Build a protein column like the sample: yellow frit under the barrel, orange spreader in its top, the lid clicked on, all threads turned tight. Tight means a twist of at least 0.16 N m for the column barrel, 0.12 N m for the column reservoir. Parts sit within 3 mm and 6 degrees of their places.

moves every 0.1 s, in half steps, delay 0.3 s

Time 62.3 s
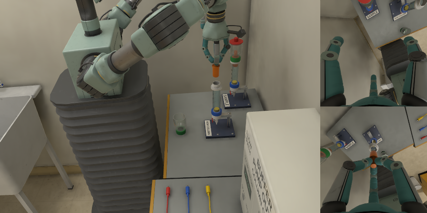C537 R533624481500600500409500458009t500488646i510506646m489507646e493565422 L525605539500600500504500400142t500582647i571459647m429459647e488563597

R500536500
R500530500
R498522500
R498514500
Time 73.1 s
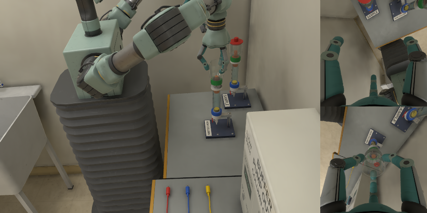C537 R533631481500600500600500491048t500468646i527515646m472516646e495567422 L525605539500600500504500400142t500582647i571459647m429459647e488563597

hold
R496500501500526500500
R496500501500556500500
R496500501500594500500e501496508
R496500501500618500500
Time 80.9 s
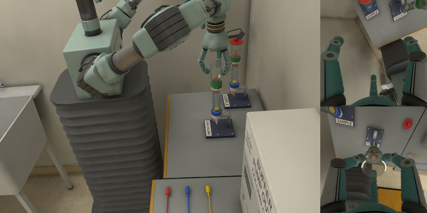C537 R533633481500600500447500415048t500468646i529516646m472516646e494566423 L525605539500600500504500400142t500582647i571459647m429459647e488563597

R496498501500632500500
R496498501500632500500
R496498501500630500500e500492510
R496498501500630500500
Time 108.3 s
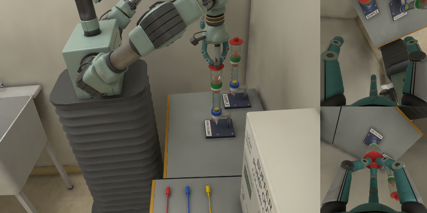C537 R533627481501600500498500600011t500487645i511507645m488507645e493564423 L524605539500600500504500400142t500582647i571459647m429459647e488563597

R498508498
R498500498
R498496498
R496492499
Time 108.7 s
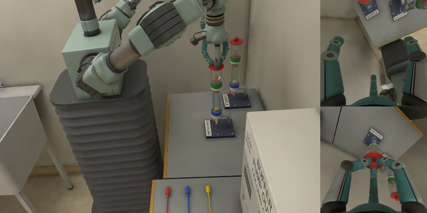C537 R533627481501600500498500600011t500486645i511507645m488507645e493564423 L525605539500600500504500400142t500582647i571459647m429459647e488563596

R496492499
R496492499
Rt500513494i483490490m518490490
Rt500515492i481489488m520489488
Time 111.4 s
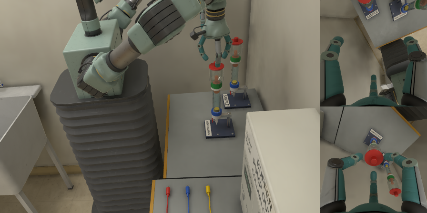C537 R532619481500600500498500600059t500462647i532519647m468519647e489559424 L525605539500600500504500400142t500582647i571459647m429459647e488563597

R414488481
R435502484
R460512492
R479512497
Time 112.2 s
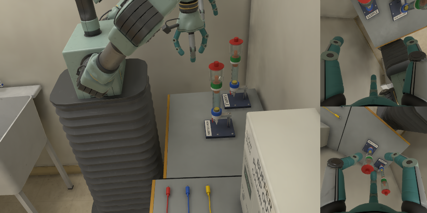C537 R512612476500600500498500600059t500462647i533519647m468519647e479556414 L525605539500600500504500400142t500582647i571459647m429459647e488563597

hold
hold
hold
hold
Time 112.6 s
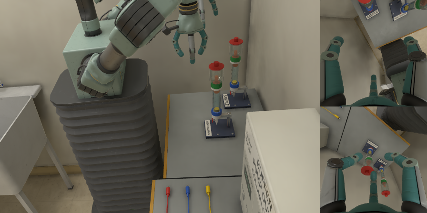C537 R511613476500600500498500600059t500462647i533519647m468519647e479556413 L525605539500600500504500400142t500582647i571459647m429459647e488563597

hold
hold
hold
hold
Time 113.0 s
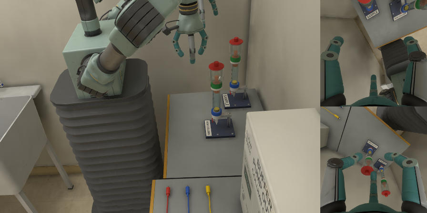C537 R511613476500600500498500600059t500462647i533519647m468519647e479556413 L525605539500600500504500400142t500582647i571459647m429459647e488563597

hold
hold
hold
hold
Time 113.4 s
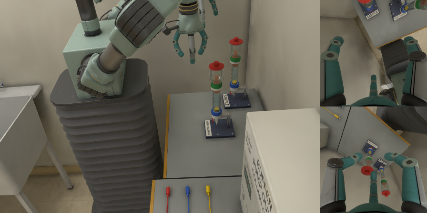C537 R511613476500600500498500600059t500462647i533519647m468519647e479556413 L525605539500600500504500400142t500582647i571459647m429459647e488563597

done
